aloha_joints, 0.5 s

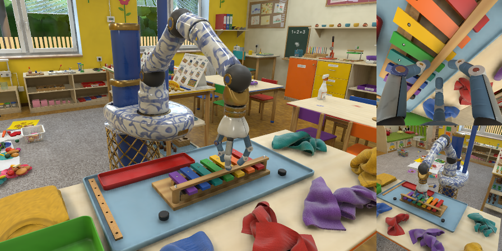R joints 11 45 1 77 0 58 -8, 605 -101 97, -1 0 -100, 100 -4 -1, 41, tips 0 -29 147, 25 14 147, -25 14 146. Torso joints 464. Base. Camera 1041 -669 466, -70 63 -34, 67 74 1
[0.188, 0.790, 0.009, 1.345, -0.008, 1.019, -0.141, 0.29, 0.000, -0.029, 0.147, 0.025, 0.014, 0.147, -0.025, 0.014, 0.146, 0.464, 0.000, 0.000, 0.000]

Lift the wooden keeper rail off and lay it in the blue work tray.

[0.196, 0.794, -0.024, 1.359, 0.018, 1.004, -0.047, 0.29, 0.000, -0.028, 0.147, 0.025, 0.014, 0.147, -0.025, 0.014, 0.146, 0.464, 0.000, 0.000, 0.000]
